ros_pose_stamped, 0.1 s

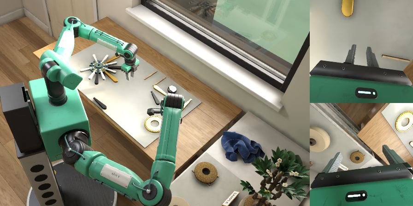R 478 -281 1111, 1 0 -100, 22 98 1, 110. L 524 361 851, 1 0 -100, 90 44 1, 28. Base. Camera 12 -1039 2317, 29 59 -75, 92 -38 6
right_pose: {position: {x: 0.4778, y: -0.2806, z: 1.1105}, orientation: {x: 0.112, y: 0.994, z: 0.003, w: 0.004}}
right_gripper: {position: 0.1100}
left_pose: {position: {x: 0.5239, y: 0.3614, z: 0.8513}, orientation: {x: 0.529, y: 0.848, z: 0.003, w: 0.002}}
left_gripper: {position: 0.0278}
base: {forward: 0.0000, left: 0.0000, turn_left: 0.000}

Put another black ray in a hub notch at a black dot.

right_pose: {position: {x: 0.4779, y: -0.2808, z: 1.1104}, orientation: {x: 0.112, y: 0.994, z: 0.003, w: 0.004}}
left_pose: {position: {x: 0.5576, y: 0.3035, z: 0.8514}, orientation: {x: 0.591, y: 0.807, z: 0.002, w: 0.002}}
base: {forward: 0.0000, left: 0.0000, turn_left: -0.001}
